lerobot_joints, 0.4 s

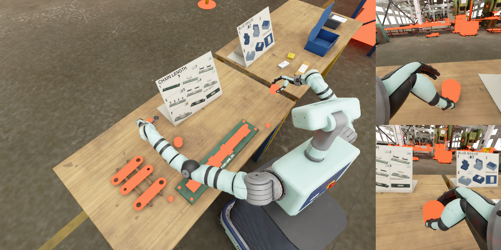R joints 19 61 16 117 97 -85 78, 500 -331 1011, 17 62 -76, 97 -26 0, 39, tips 13 11 104, 18 64 105, 3 62 106. L joints 60 39 3 42 63 -59 46, 747 414 903, 37 -53 -77, -82 -58 0, 67, tips 13 0 105, 18 -79 106, 3 -79 106. Torso joints 210. Base. Camera -15 606 1916, 50 -31 -81, -53 -85 0
{"right_j1.pos": 18.7, "right_j2.pos": 60.8, "right_j3.pos": 16.3, "right_j4.pos": 116.9, "right_j5.pos": 97.1, "right_j6.pos": -84.9, "right_j7.pos": 78.3, "right_grip.pos": 49, "right_thumb_x.pos": 12.8, "right_thumb_y.pos": 11.2, "right_thumb_z.pos": 104.5, "right_index_x.pos": 17.5, "right_index_y.pos": 63.6, "right_index_z.pos": 105.0, "right_middle_x.pos": 2.9, "right_middle_y.pos": 62.4, "right_middle_z.pos": 105.6, "left_j1.pos": 60.0, "left_j2.pos": 39.0, "left_j3.pos": 3.3, "left_j4.pos": 41.8, "left_j5.pos": 62.7, "left_j6.pos": -58.5, "left_j7.pos": 45.6, "left_grip.pos": 83, "left_thumb_x.pos": 12.8, "left_thumb_y.pos": 0.2, "left_thumb_z.pos": 104.7, "left_index_x.pos": 18.0, "left_index_y.pos": -79.2, "left_index_z.pos": 105.7, "left_middle_x.pos": 3.4, "left_middle_y.pos": -78.9, "left_middle_z.pos": 105.8, "t1.pos": 209.9, "forward.pos": 0.0, "left.pos": 0.0, "turn_left.pos": 0.0}

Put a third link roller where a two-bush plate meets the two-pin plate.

{"right_j1.pos": 18.7, "right_j2.pos": 61.0, "right_j3.pos": 16.4, "right_j4.pos": 117.0, "right_j5.pos": 97.3, "right_j6.pos": -84.9, "right_j7.pos": 78.3, "right_grip.pos": 31, "right_thumb_x.pos": 15.8, "right_thumb_y.pos": 49.2, "right_thumb_z.pos": 92.5, "right_index_x.pos": 17.0, "right_index_y.pos": 40.2, "right_index_z.pos": 98.1, "right_middle_x.pos": 3.9, "right_middle_y.pos": 46.5, "right_middle_z.pos": 100.0, "left_j1.pos": 62.7, "left_j2.pos": 36.1, "left_j3.pos": 2.2, "left_j4.pos": 34.0, "left_j5.pos": 60.9, "left_j6.pos": -51.8, "left_j7.pos": 40.6, "left_grip.pos": 83, "left_thumb_x.pos": 12.8, "left_thumb_y.pos": 0.1, "left_thumb_z.pos": 104.7, "left_index_x.pos": 18.0, "left_index_y.pos": -79.1, "left_index_z.pos": 105.5, "left_middle_x.pos": 3.5, "left_middle_y.pos": -78.6, "left_middle_z.pos": 105.8, "t1.pos": 210.0, "forward.pos": 0.0, "left.pos": 0.0, "turn_left.pos": 0.0}
